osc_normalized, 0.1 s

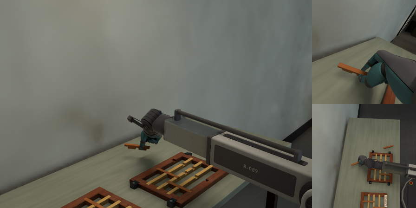R 843 -120 70, 39 11 -92, 39 -92 5, 0, tips 15 37 122, 17 61 122, 7 32 71, -8 28 64, -17 31 56. Base. Camera -145 821 687, 66 -69 -30, -72 -69 0

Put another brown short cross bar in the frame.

[-0.101, -0.077, -0.004, 0.002, -0.005, -0.117, 1.00, 0.000, 0.000, 0.000, 0.000, 0.000, 0.000, 0.000, 0.000, 0.000, 0.000, 0.000, 0.000, 0.000, 0.000, 0.000, 0.000, 0.000, 0.000]
